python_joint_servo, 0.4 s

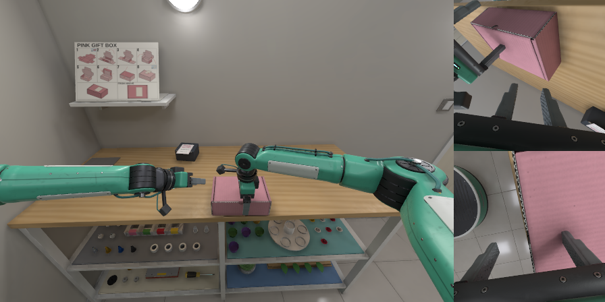R joints 91 21 -96 91 88 -82 -25, 617 -35 90, 6 1 -100, 99 8 6, 98. L joints 105 55 -116 119 -130 23 81, 626 140 167, 60 -59 -54, 38 81 -45, 36. Torso joints 628. Base. Head 3 30. Camera 146 6 584, 86 5 -50, 5 -100 0
right.servo_j([1.595, 0.371, -1.674, 1.580, 1.537, -1.439, -0.440])
right.gripper.move(0.098)
left.servo_j([1.837, 0.952, -2.029, 2.071, -2.276, 0.400, 1.419])
left.gripper.move(0.036)
torso.move(0.628)
base.move(0.000, 0.000, 0.000)
head.move(0.054, 0.522)

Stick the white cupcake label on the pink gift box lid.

right.servo_j([1.600, 0.370, -1.681, 1.578, 1.543, -1.435, -0.441])
left.servo_j([1.754, 0.908, -1.934, 1.941, -1.930, 0.267, 1.163])
